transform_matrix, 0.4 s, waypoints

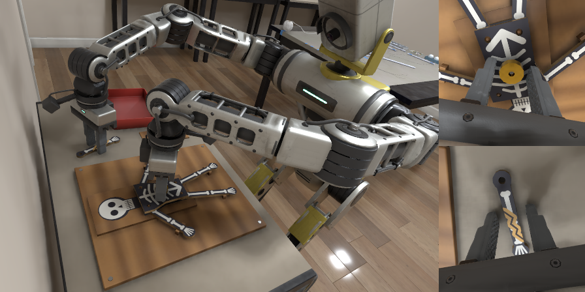R 565 -266 4, 0 0 -100, 24 -97 0, 34. L 510 -38 34, 0 0 -100, 58 82 0, 38. Base. Camera 746 327 483, -58 -56 -59, -77 61 18
right matrix: 0.972 0.236 -0.001 0.565 0.236 -0.972 0.002 -0.266 0.000 -0.002 -1.000 0.004; gripper: 0.034
left matrix: -0.817 0.577 -0.003 0.510 0.577 0.817 0.000 -0.038 0.003 -0.002 -1.000 0.034; gripper: 0.038
base: 0.000 0.000 0.000

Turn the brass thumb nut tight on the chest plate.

right gripper: 0.000
left matrix: -0.974 0.228 -0.003 0.509 0.228 0.974 -0.001 -0.038 0.003 -0.002 -1.000 0.034
